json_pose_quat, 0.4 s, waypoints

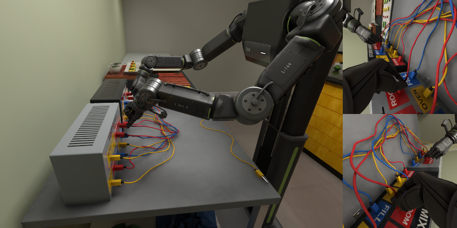R 626 -202 107, 54 -18 -82, -1 98 -22, 0, tips 19 32 103, 16 46 104, 5 37 53, -8 35 48, -18 35 43. L 629 92 109, 59 9 -80, 0 99 11, 0, tips 17 -36 105, 14 -50 104, 5 -37 60, -8 -34 53, -18 -33 48. Base. Camera 543 731 460, -11 -89 -44, -99 11 2
{"right": {"position": [0.626, -0.202, 0.107], "rotation": [0.281, -0.037, 0.953, -0.105], "gripper": 0.000, "thumb": [0.019, 0.032, 0.103], "index": [0.016, 0.046, 0.104], "middle": [0.005, 0.037, 0.053], "ring": [-0.008, 0.035, 0.048], "little": [-0.018, 0.035, 0.043]}, "left": {"position": [0.629, 0.092, 0.109], "rotation": [0.312, 0.016, 0.948, 0.052], "gripper": 0.000, "thumb": [0.017, -0.036, 0.105], "index": [0.014, -0.050, 0.104], "middle": [0.005, -0.037, 0.060], "ring": [-0.008, -0.034, 0.053], "little": [-0.018, -0.033, 0.048]}, "base": [0.000, 0.000, 0.000]}

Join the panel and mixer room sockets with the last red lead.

{"right": {"position": [0.644, -0.204, 0.107], "rotation": [0.286, -0.035, 0.952, -0.104], "thumb": [0.015, 0.044, 0.099], "index": [0.016, 0.032, 0.099], "ring": [-0.009, 0.036, 0.047]}, "left": {"position": [0.640, 0.091, 0.107], "rotation": [0.314, 0.015, 0.948, 0.051], "gripper": 0.001, "thumb": [0.015, -0.055, 0.097], "index": [0.015, -0.037, 0.100], "middle": [0.005, -0.037, 0.057], "ring": [-0.008, -0.034, 0.051], "little": [-0.017, -0.033, 0.046]}, "base": [0.000, 0.000, 0.001]}
